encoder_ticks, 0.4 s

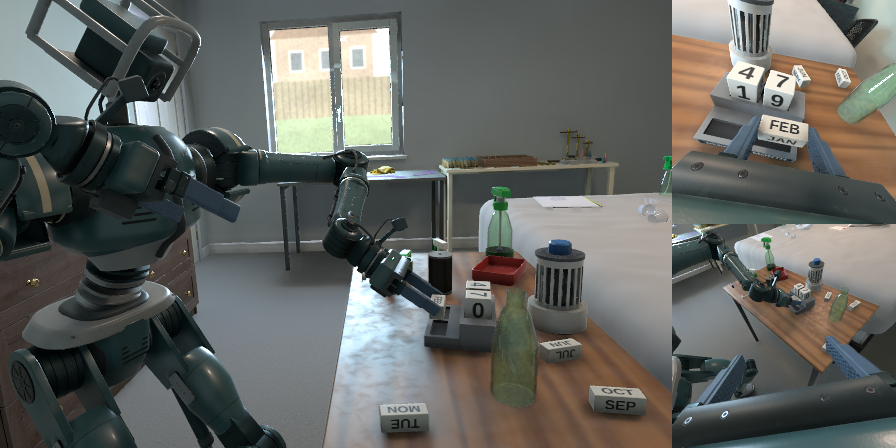R joints 42 48 -2 124 -74 90 -21, 383 -172 309, 23 81 -55, 97 -21 9, 110. L joints 85 47 -110 115 17 -73 -75, 554 219 76, 81 17 -56, 23 -97 3, 62. Torso joints 307. Base. Camera 802 -580 401, -48 85 -20, 88 48 -5
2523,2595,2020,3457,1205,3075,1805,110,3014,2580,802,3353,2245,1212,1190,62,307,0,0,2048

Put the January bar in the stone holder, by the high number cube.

2523,2595,2020,3457,1205,3075,1805,110,2996,2577,789,3339,2218,1225,1187,52,307,0,0,2048
